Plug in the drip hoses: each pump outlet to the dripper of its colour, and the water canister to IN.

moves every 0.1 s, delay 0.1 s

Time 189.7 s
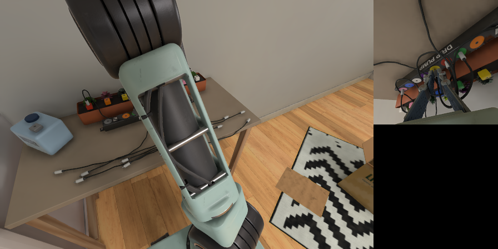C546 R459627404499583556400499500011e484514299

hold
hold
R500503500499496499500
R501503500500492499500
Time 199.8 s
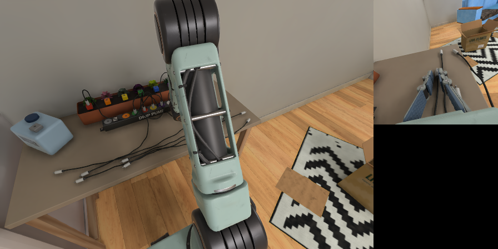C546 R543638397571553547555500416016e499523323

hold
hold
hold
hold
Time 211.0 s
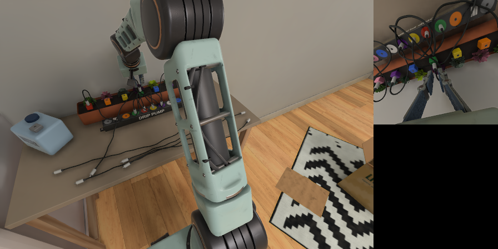C546 R444608420486585552405503469016e497517315

hold
hold
hold
hold
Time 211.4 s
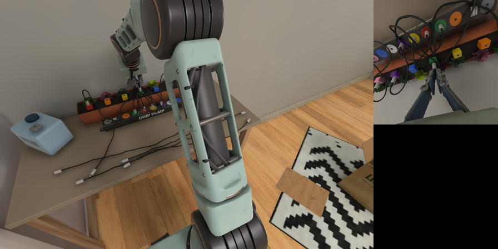C546 R444608420486585552405503469006e497517315

R500503500
R500505500499500500500
R500508500
R500510500498499499500
R500511500498493499500
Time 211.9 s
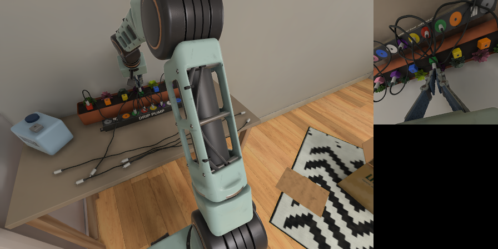C546 R443609421486585551405503469005e497517315

R500511500498488499500
R501511500499491500500
R501511500499496499500
hold
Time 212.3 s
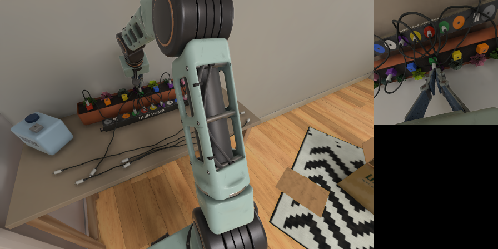C546 R443609421480585549409503458005e501518317

R501511500498500499500
R501511500498502500500
R501512500498508500500
R500513499498514499500
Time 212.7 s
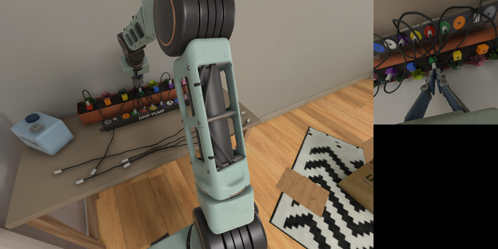C546 R443609421480585549409503458005e501518317

R500513499498516499500
R500511499498516499500
R500511499498510500500
R500511500498504500500
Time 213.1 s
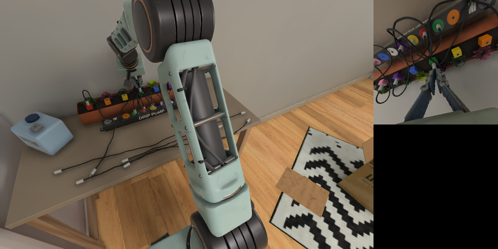C546 R443609421492585552402503479005e493518315

hold
hold
R500505500
R500500500
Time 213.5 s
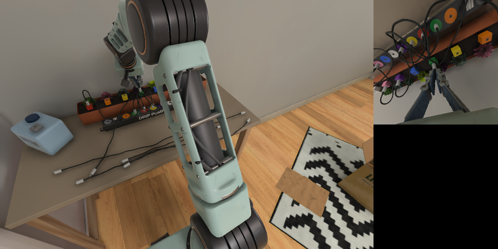C546 R443609421493585552402503482005e492519315

R500499500
hold
hold
R500499500500500500518
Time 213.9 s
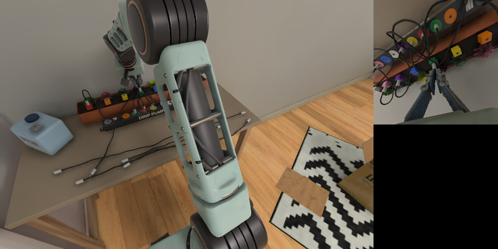C546 R443609420494586551402503483005e493519315

hold
hold
hold
R501494496
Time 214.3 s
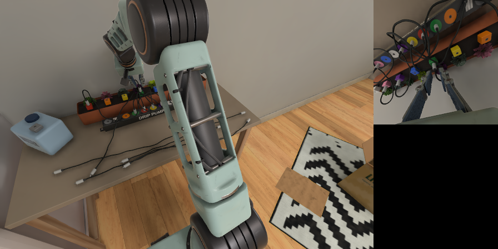C546 R443609421494586551402503483024e493519315

R501483490499500501500
R500473482496503502500
R500470477490507504500
R495472472486509507500
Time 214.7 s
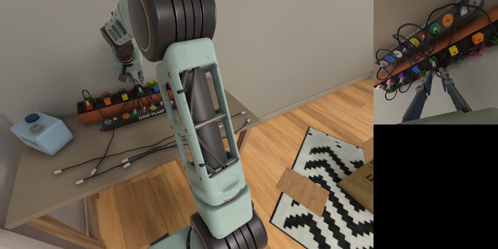C546 R443600415493588548401500486024e496515310

R490477468485510508500
R485485465485510507500
R482492464485510507500e502500501
R480497464485510508500
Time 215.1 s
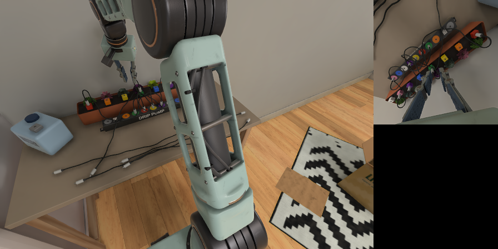C546 R438591401489595529401488502024e497514309

R479501465485510508500
R478503466485510507500
R478506467485510507500
R477508466485510508500
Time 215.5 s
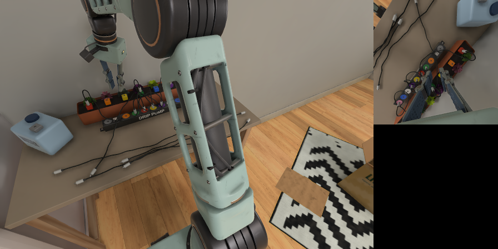C546 R430591388482598513404480518024e497514309

R478509467485509508500
R478510468485509507500
R477511468486509507500
R477512467486510508500
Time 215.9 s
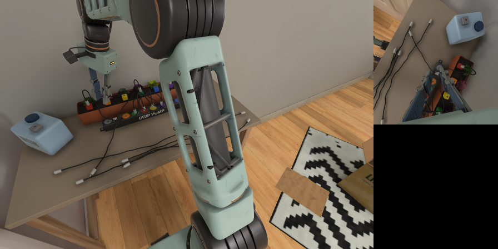C546 R420595373472596495411476537024e496515309

R478513468485510508500
R478514469485509508500
R477516469486509508500
R478517469486510507500
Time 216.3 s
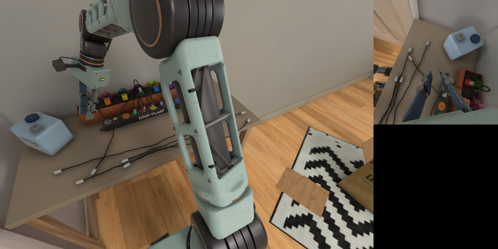C546 R410600359459589480420476556024e496515310

R478518469485510507500
R477519470486510508500
R478520471486510508500
R479523472486509507500
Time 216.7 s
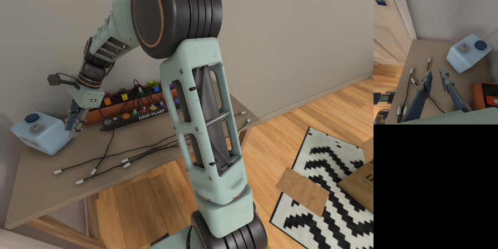C546 R400608345446578469433482572024e496516312

R479525473486509508500
R479527474486510508508
R481531477486510508500
R483532482488508507500
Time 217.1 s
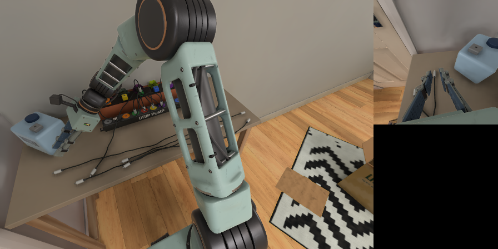C546 R391619333432564463446492584025e495521319

R488529488491506505500
R493520493495503503500
R497509497498501501500
hold
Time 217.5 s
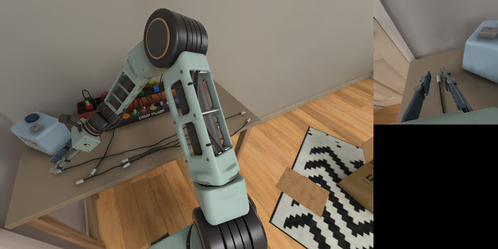C546 R385631327424553461454500589032e495530330

hold
hold
R500507500500503500492
R499513501500505500500e506509510
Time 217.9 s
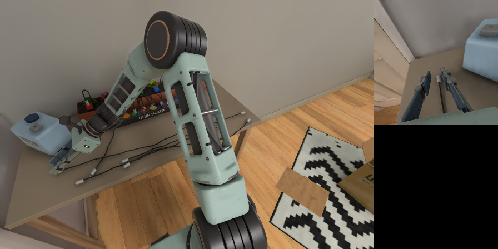C546 R385631327424553462455500589032e494531330

R500515501e504511512
R500513501e500510509
R500510499e499507506
R500506500e500504503
